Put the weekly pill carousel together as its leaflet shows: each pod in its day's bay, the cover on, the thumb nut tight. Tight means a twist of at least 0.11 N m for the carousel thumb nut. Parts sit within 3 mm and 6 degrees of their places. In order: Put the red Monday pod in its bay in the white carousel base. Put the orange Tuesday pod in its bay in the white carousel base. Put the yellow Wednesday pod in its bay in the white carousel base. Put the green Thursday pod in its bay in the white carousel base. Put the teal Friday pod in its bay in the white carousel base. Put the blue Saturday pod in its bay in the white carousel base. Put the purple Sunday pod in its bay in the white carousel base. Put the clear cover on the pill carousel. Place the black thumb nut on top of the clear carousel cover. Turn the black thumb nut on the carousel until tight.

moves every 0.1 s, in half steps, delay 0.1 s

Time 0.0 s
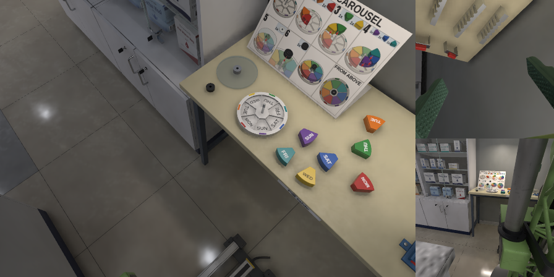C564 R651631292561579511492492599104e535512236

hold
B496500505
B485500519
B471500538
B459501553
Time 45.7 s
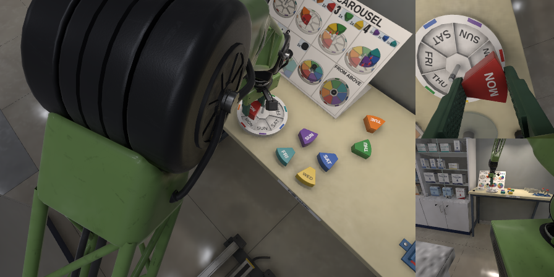C564 R531681361500600500418500443047e491542283

R498502500500500502500
R500512498499500504500
R500524498497500505500
R500536500497500507500
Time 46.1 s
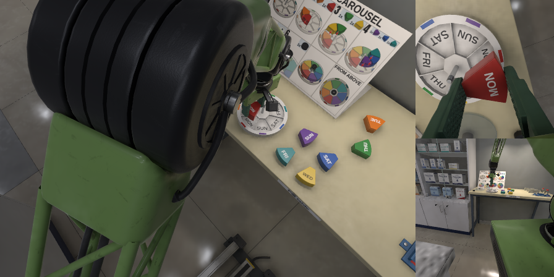C564 R531683361499600499418498443047e492543284

R500540500497500507500
R500544500495500507500
R500540502495500507500
R500528500497500505500
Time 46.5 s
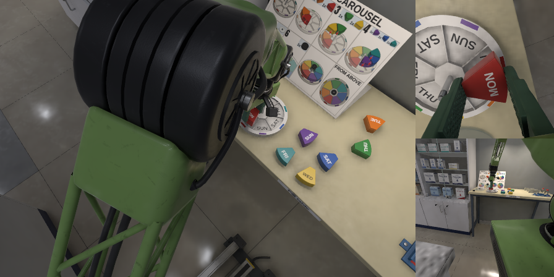C564 R531691361494600496418493443047e495548288

R502518500
R502510500
R504506501
R503504504
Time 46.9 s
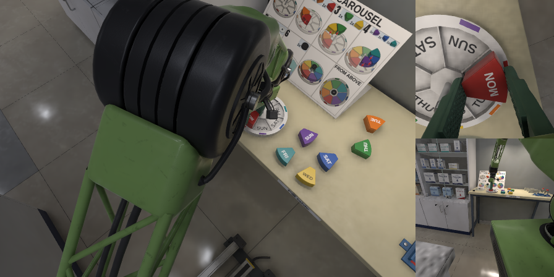C564 R532695361492600495418491443047e497552290

R503502504503500495500
R502506500507500491500
R500508498508500489500
R498508500507500491500
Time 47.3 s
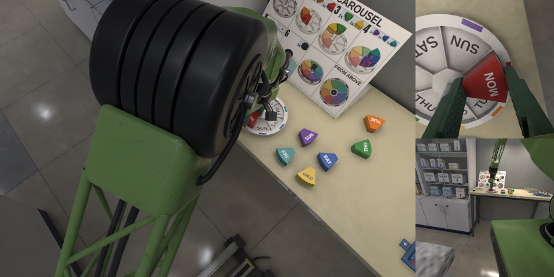C564 R532696361497600498418496443047e497551290

hold
hold
hold
R500502500500500500514
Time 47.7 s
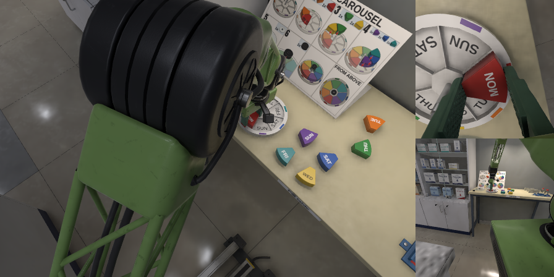C564 R532697361500600501418500443047e495550290

R500502500500500500507
R500500500
hold
hold
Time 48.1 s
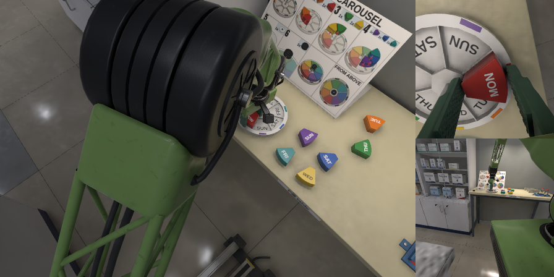C564 R532697361500600501418500443054e495550290

hold
R500478500
R500452500498500500500
R502420500
R506400499
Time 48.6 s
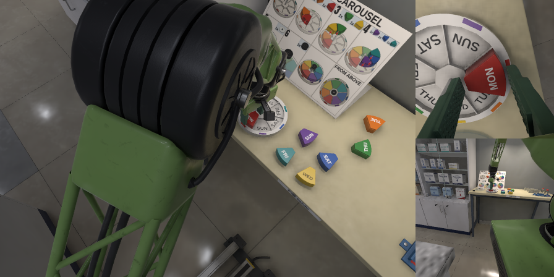C564 R532690361499600500418499443054e493546286

R520384497498500502500
R536386497499498506500
R566410496498494510500
R592434492498490512500
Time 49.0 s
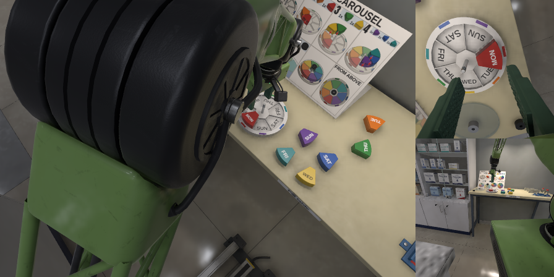C564 R536669361498600499418498443054e492538279

R610472492498488516500
R618496491499488518500
R622510492501486518500
R622514494505484518510
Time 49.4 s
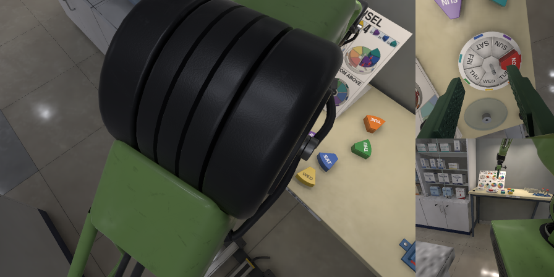C564 R557660359487599497424488437054e507544277

R622512492509484517500
R622514492510484515500
R622512494514482514500
R623514496516480514500
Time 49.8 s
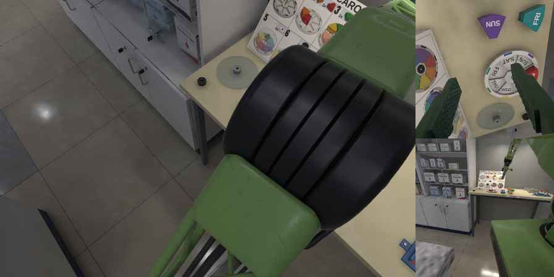C564 R583662358475597500433483427064e527560277

R624516494520478511500
R621520496522478509500
R615538495523478505500
R603564499523480503500
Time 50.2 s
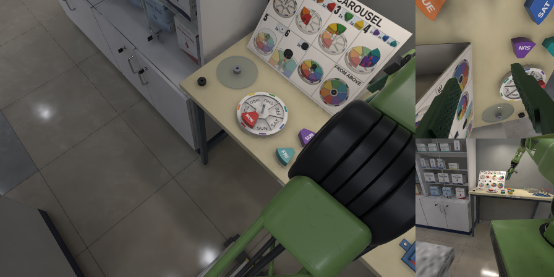C564 R609664357466594508447488416064e547581275

R577586499516484502500
R548598499512490500500
R522584501
R508556499
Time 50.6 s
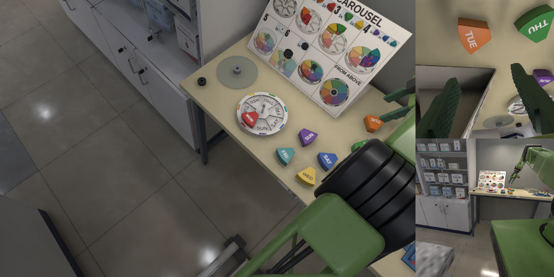C564 R625680357463592515458498409064e560603275

R502530502502500498500
hold
hold
hold
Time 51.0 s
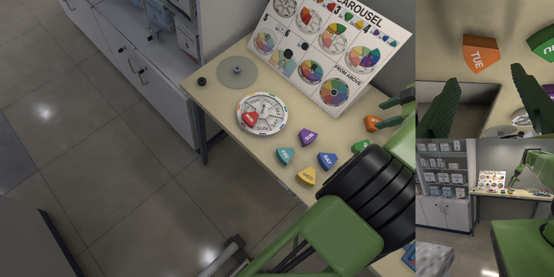C564 R627688357464592517458500409064e562606275

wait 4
R498500502
hold
R500500500
hold
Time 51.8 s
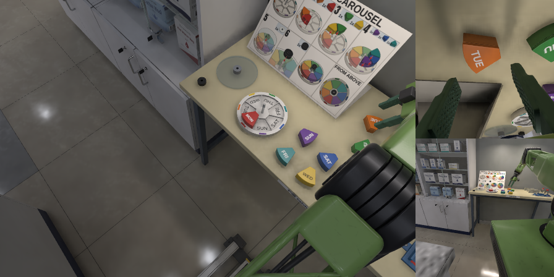C564 R626688357464592517458500409064e561606275

R500510500
R498524498
R498536498498500498500
R500536498
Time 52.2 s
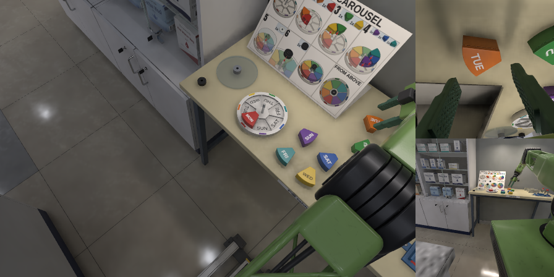C564 R626691357464592516458500409064e562607275

R500530500
R500518500
R500508500500500500477
hold
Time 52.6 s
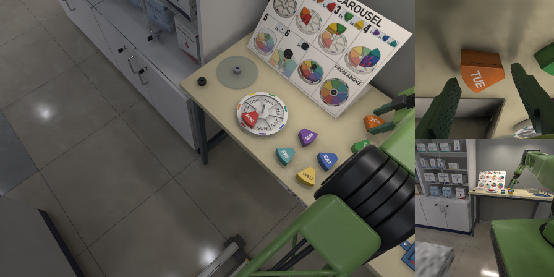C564 R626697356465592516458499409064e562609276

hold
hold
hold
hold
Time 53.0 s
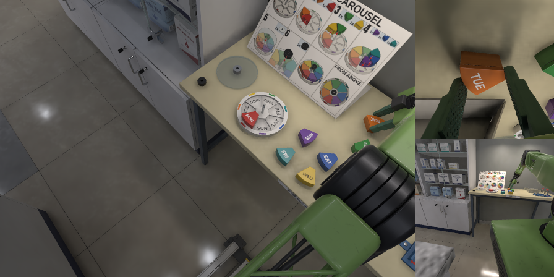C564 R626697356465592516458499409047e562609276

hold
hold
R498476500
R494448501500498500500
R476416504500490500500
